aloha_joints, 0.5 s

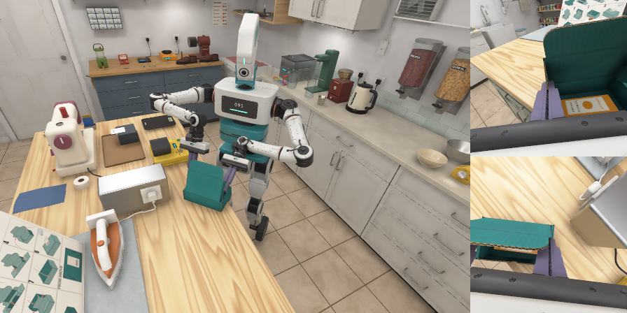R joints 96 27 -90 102 75 -87 76, 523 -81 123, 36 0 -93, -1 -100 0, 2. L joints 73 31 -100 128 2 -96 100, 522 92 98, 92 1 -40, 2 -100 1, 2. Torso joints 397. Base. Camera 1253 421 874, -75 -29 -59, -39 92 4
[1.283, 0.549, -1.747, 2.229, 0.033, -1.680, 1.737, 0.02, 1.677, 0.475, -1.566, 1.783, 1.313, -1.510, 1.326, 0.01, 0.397, 0.000, 0.000, 0.000]

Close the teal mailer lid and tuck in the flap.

[1.184, 0.497, -1.930, 2.159, -0.366, -1.768, 1.852, 0.00, 1.648, 0.529, -1.654, 2.059, 0.999, -1.486, 1.587, 0.00, 0.397, 0.000, 0.000, 0.000]
